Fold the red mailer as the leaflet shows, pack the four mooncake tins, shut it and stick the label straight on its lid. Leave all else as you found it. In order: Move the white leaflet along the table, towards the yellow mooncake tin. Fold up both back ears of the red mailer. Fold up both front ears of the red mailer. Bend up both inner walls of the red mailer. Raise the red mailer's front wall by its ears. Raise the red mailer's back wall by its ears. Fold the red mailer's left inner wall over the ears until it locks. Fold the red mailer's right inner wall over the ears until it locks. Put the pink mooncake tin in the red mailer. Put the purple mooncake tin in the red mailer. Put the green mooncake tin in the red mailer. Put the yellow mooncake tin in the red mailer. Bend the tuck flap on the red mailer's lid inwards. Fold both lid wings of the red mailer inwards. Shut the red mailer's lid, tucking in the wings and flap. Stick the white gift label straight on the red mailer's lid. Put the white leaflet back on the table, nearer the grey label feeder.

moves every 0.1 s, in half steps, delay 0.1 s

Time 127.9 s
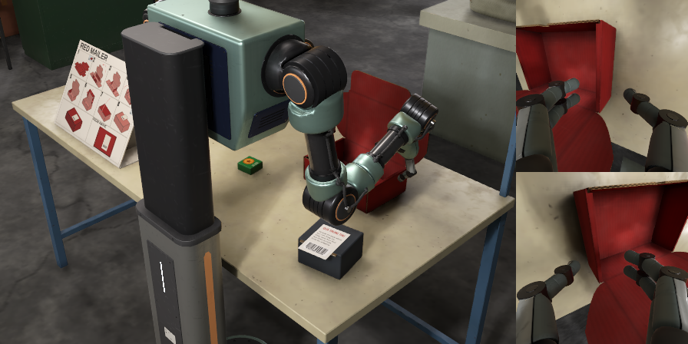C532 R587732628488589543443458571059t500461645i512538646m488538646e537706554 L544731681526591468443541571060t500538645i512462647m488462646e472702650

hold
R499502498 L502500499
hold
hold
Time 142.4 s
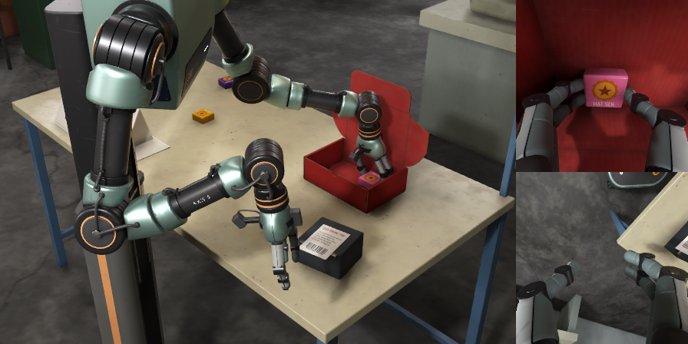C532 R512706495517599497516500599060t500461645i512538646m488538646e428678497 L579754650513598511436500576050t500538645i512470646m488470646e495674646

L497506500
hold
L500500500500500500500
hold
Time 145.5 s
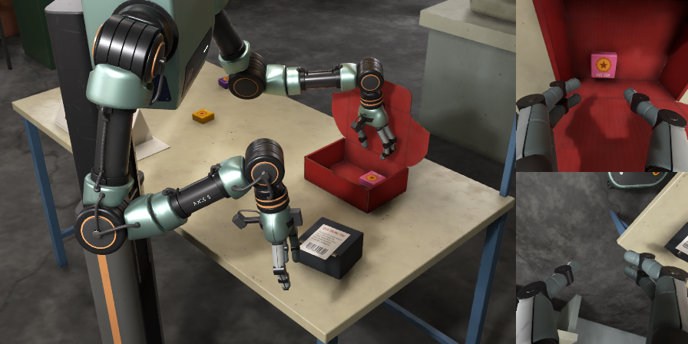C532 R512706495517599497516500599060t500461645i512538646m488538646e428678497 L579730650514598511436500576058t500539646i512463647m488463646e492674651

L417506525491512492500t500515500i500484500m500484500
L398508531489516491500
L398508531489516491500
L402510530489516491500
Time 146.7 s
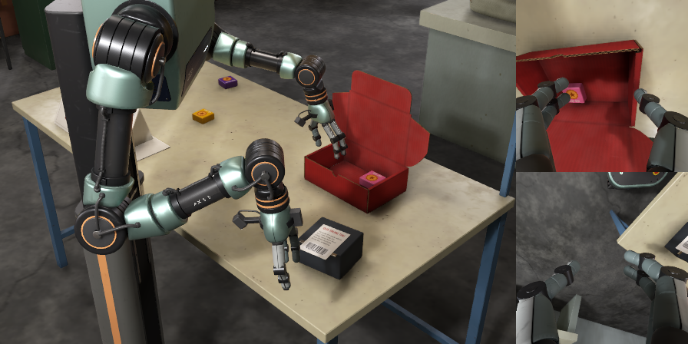C532 R512706495517599497516500599060t500461645i512538646m488538646e428678497 L548734659524597496451516586089t500553646i512447647m488448646e460660684

B491519513
B488527518
B485534523
B481542528
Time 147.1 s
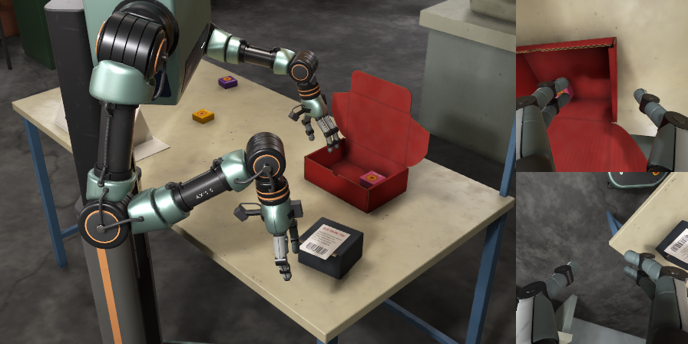C532 R512707505517599498512500599060t500461645i512538646m488538646e429678505 L543733670524597497448515584089t500553646i512447647m488448646e453660693

B478547532
B475552536
B474554538
B472558540
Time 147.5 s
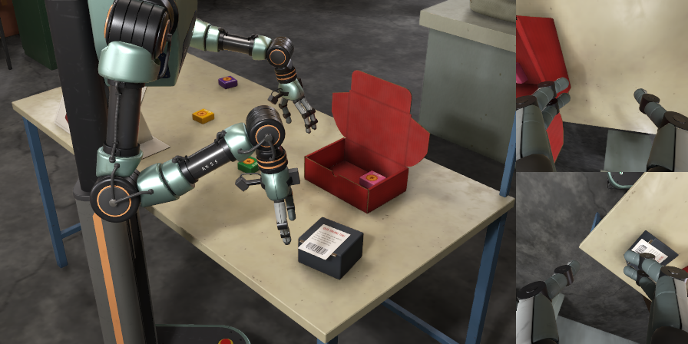C532 R512707534517599500503500600060t500461645i512538646m488538646e429678525 L527734702524597499440515578089t500553646i512447647m488448646e436660715

B471560542
B469562544
B469563544
B470563544
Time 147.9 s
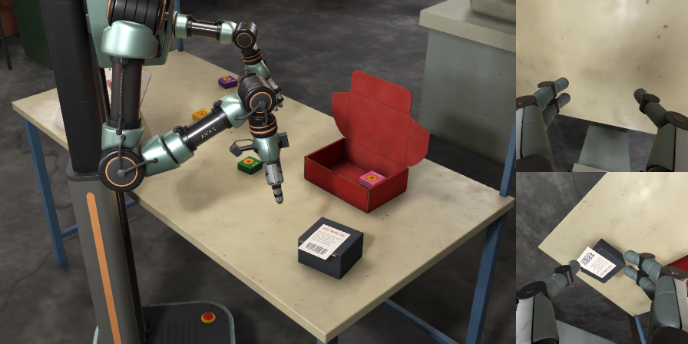C532 R508706571517599502490500599060t500461645i512538646m488538646e426678552 L501734739524597502430515570089t500553646i512447647m488448646e409660741

B471560542
B472558541
B474555538
B476550535
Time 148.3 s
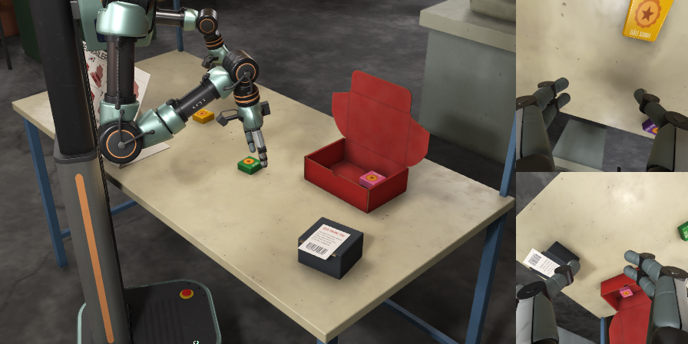C532 R498706609516599504477500597060t500461645i512538646m488538646e420678579 L469734775523597505422516560089t500553646i512447647m488448646e378660764

B478545531
B482539527
B485534523
B488526518
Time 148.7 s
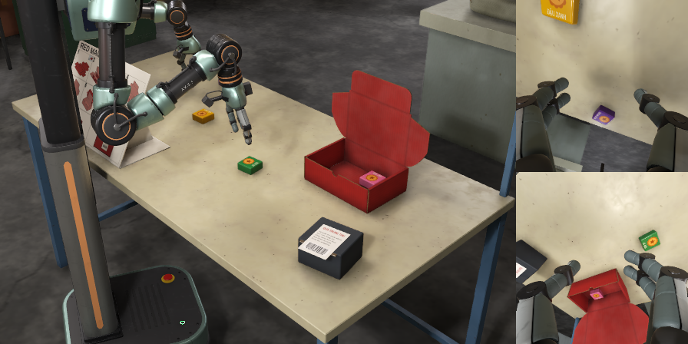C532 R487706636516599505468500595060t500461645i512538646m488538646e413678598 L443734798523597507416516553089t500554646i512447647m488448646e353660779

B491518513
B496510507
hold
hold
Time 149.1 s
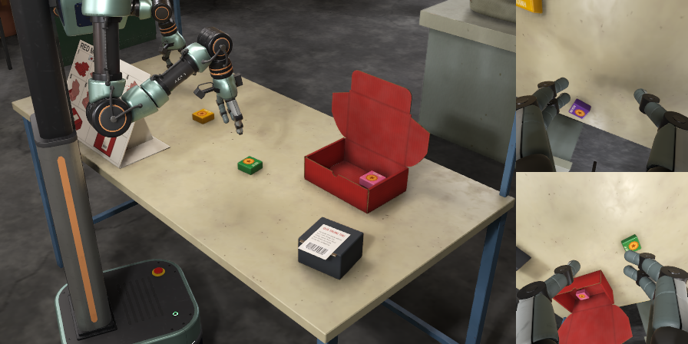C532 R482706647516599506464500593060t500461645i512538646m488538646e410678606 L431734807523597508414516549089t500554646i512447647m488448646e343660784

hold
hold
hold
hold
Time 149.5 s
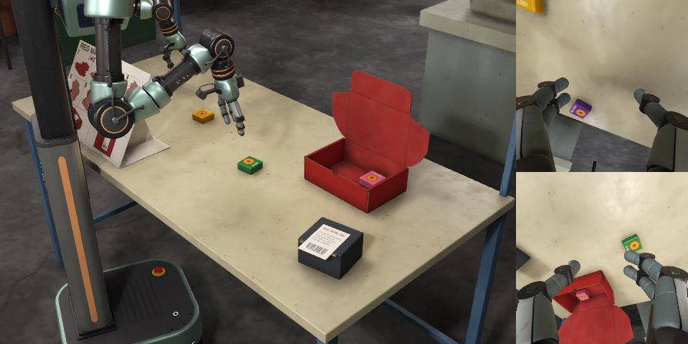C532 R483707647516599506464500593060t500461645i512538646m488538646e410678607 L432734807522597508414515549089t500554646i512447647m488448646e343660784

hold
hold
hold
L535500523503512503500
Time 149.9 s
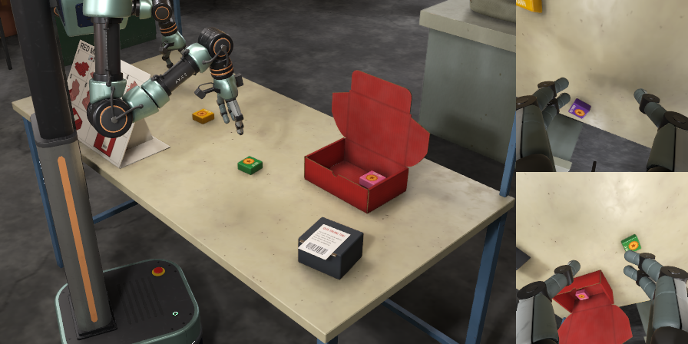C532 R483706647516599506464500593060t500461645i512538646m488538646e410678607 L431734807522597508414516549089t500554646i512447647m488448646e343660784

L571504548506526508500
L587504555508530509500
L587504555506530508500
L587504555506530508500
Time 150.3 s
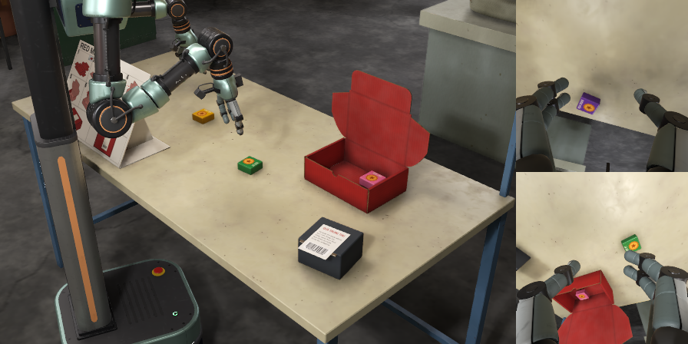C532 R483706647516599506464500593060t500461645i512538646m488538646e410678607 L444735815520598508422510562089t500554646i512447647m488448646e359668782

L585504554508530509500
L585502554509530508500
L577500548508528506500
L547498528505516503500
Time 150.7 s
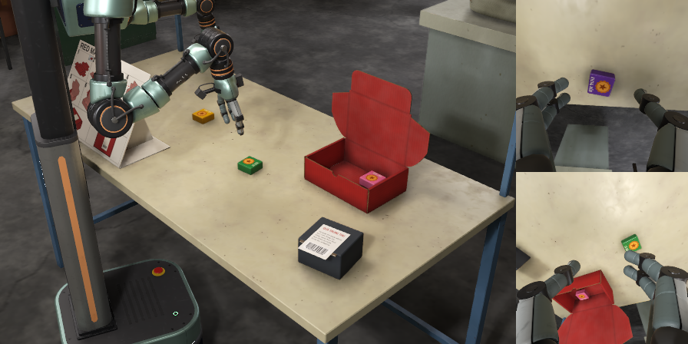C532 R483706647516599506464500593060t500461645i512538646m488538646e409678607 L463736827515598509438503578089t500554646i512447647m488448646e386669781

L516498510503506500500
hold
hold
hold
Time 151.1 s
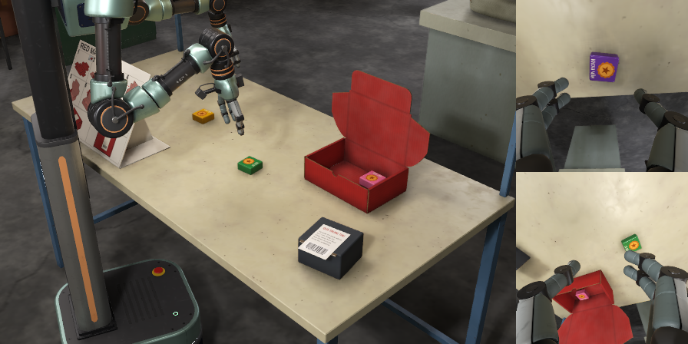C532 R483706647516599506464500593060t500461645i512538646m488538646e409678607 L470736831515598509444500583089t500554646i512447647m488448646e395666782

hold
L499500498
hold
hold
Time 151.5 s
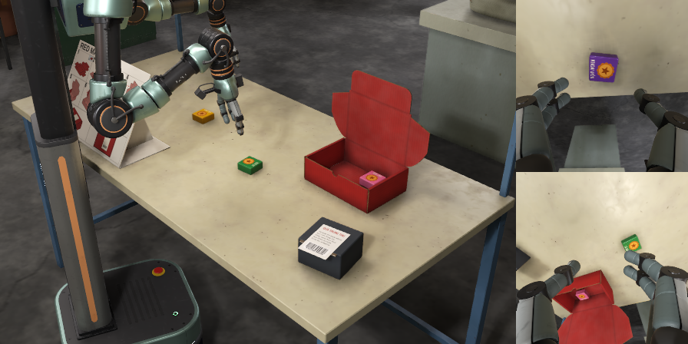C532 R483706647516599506464500593060t500461645i512538646m488538646e409678607 L469736831515598510444500583089t500554646i512447647m488448646e395666782

hold
L497530500500502500500t500489500i500508500m500509500
L497560500500504500500t500486500i500512500m500512500
L497566500500504500500i500512500m500512500
